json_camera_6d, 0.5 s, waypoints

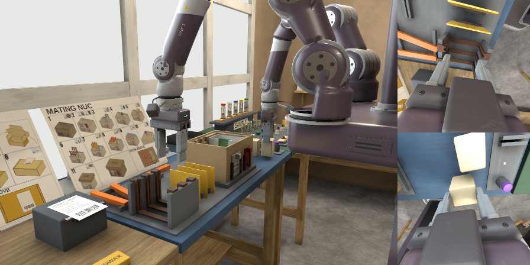R 291 25 1276, 1 98 21, 42 -20 88, 52. L -73 58 807, 1 97 22, 85 11 -52, 56. Base. Camera 379, -1 -98 -21
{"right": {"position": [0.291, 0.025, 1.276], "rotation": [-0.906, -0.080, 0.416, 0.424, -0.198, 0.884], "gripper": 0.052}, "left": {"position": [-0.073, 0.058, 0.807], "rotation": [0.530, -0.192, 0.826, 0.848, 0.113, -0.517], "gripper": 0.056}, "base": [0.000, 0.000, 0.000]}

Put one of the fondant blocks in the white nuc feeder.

{"right": {"position": [0.273, -0.053, 1.243], "rotation": [-0.999, 0.002, 0.045, 0.044, -0.195, 0.980], "gripper": 0.042}, "left": {"position": [-0.072, 0.058, 0.807], "rotation": [0.530, -0.193, 0.826, 0.848, 0.114, -0.517], "gripper": 0.056}, "base": [0.000, 0.000, 0.000]}
